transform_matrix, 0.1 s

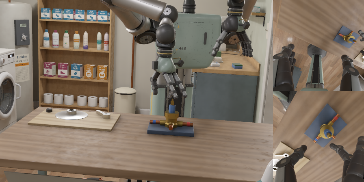R 506 -279 1029, 0 0 -100, 92 39 0, 64, tips 0 -42 145, 23 102 130, 0 39 146, -23 100 131. L 517 2 1192, 0 0 -100, 0 -100 0, 126, tips 0 76 145, 23 -74 147, 0 -74 147, -23 -74 147. Base. Camera 1984 -813 1393, -94 27 -22, 27 96 4
right matrix: -0.388 0.922 0.002 0.506 0.922 0.388 -0.002 -0.279 -0.002 0.001 -1.000 1.029; gripper: 0.064; thumb: 0.000 -0.042 0.145; index: 0.023 0.102 0.130; middle: 0.000 0.039 0.146; ring: -0.023 0.100 0.131
left matrix: 1.000 0.000 -0.003 0.517 0.000 -1.000 0.001 0.002 -0.003 -0.001 -1.000 1.192; gripper: 0.126; thumb: 0.000 0.076 0.145; index: 0.023 -0.074 0.147; middle: 0.000 -0.074 0.147; ring: -0.023 -0.074 0.147
base: 0.000 0.000 0.000

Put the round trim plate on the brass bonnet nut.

right matrix: -0.387 0.922 -0.003 0.471 0.922 0.387 -0.002 -0.337 -0.001 -0.004 -1.000 1.019; gripper: 0.057; thumb: 0.000 -0.041 0.145; index: 0.023 0.103 0.129; middle: 0.000 0.038 0.146; ring: -0.023 0.102 0.129
left matrix: 1.000 0.000 -0.003 0.517 0.000 -1.000 0.001 0.000 -0.003 -0.001 -1.000 1.192
base: 0.000 0.000 0.001
